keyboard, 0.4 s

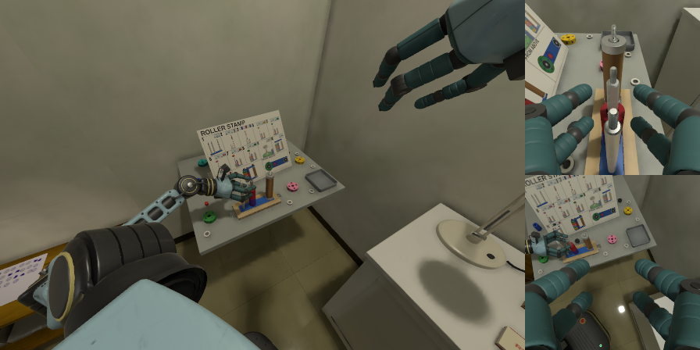R 200 73 264, -11 76 65, 99 0 16, 42, tips 19 -29 131, 19 29 131, -19 29 131, -19 -28 131. L -56 477 474, 81 41 42, 46 0 -89, 38, tips 19 27 131, 19 -27 131, -19 -27 131, -19 27 131. Base. Head 40 41. Camera 605, 0 66 75, 100 0 0

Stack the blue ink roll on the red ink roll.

R> x1 L> a77 r13 s13 k1 q6 j2 z3
